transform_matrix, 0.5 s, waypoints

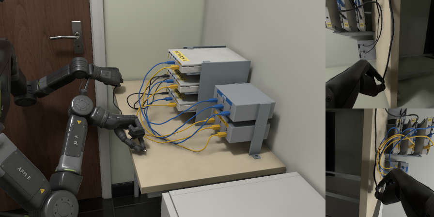R 503 -114 26, 46 -65 -61, 85 52 10, 0, tips 14 36 125, 16 57 126, 7 44 67, -10 42 60, -22 40 54. L 507 408 26, 40 68 -61, -90 43 -10, 1, tips 14 -33 125, 17 -53 126, 6 -44 67, -10 -41 60, -22 -41 54. Base. Camera 330 -893 576, 27 85 -46, 96 -28 4
right matrix: -0.251 0.851 0.460 0.503 0.561 0.516 -0.648 -0.114 -0.789 0.095 -0.607 0.026; gripper: 0.000; thumb: 0.014 0.036 0.125; index: 0.016 0.057 0.126; middle: 0.007 0.044 0.067; ring: -0.010 0.042 0.060; little: -0.022 0.040 0.054
left matrix: -0.198 -0.896 0.397 0.507 -0.587 0.432 0.685 0.408 -0.785 -0.097 -0.612 0.026; gripper: 0.001; thumb: 0.014 -0.033 0.125; index: 0.017 -0.053 0.126; middle: 0.006 -0.044 0.067; ring: -0.010 -0.041 0.060; little: -0.022 -0.041 0.054
base: 0.000 0.000 0.000

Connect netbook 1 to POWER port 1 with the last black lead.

right matrix: -0.374 0.721 0.583 0.500 0.496 0.687 -0.531 -0.052 -0.784 0.091 -0.614 0.133; thumb: 0.015 0.041 0.123; index: 0.017 0.052 0.125; ring: -0.010 0.042 0.059; little: -0.021 0.040 0.055
left matrix: -0.384 -0.759 0.526 0.553 -0.424 0.651 0.629 0.396 -0.820 0.019 -0.572 0.101; gripper: 0.000; thumb: 0.015 -0.044 0.122; index: 0.017 -0.050 0.125; middle: 0.006 -0.044 0.068; little: -0.022 -0.040 0.055
